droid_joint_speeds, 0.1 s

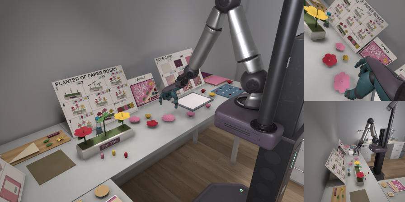R joints -15 26 -2 130 -15 -14 11, 453 116 96, 1 0 -100, 95 31 1, 51, tips 15 1 124, 15 92 125, 7 43 74, -10 40 66, -21 39 60. Torso joints 654. Base. Camera -281 906 645, 67 -60 -44, -68 -74 -2

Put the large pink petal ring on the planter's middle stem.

[-0.03, 0.26, -0.04, -0.04, 0.07, -0.22, -0.05, 0.46, 0.000, 0.000, 0.000, 0.000, 0.000, 0.000, 0.000, 0.000, 0.000, 0.000, 0.000, 0.000, 0.000, 0.000, 0.000, 0.001, 0.000, 0.000, 0.00]
